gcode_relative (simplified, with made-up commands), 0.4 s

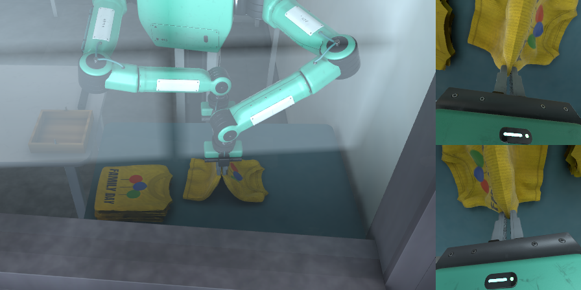R 376 156 152, 9 3 -100, 22 -98 -1, 8. L 541 192 152, -10 -2 -99, -22 98 0, 7. Base. Camera 1551 292 1230, -72 -8 -69, -14 99 3

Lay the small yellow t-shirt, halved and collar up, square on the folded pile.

T1 G91 G1 X15.3 Y-20.4 Z31.9 A0.0 B0.0 C0.0 S8.4
T2 G91 G1 X15.8 Y-19.8 Z32.7 A0.0 B0.0 C-0.4 S4.4
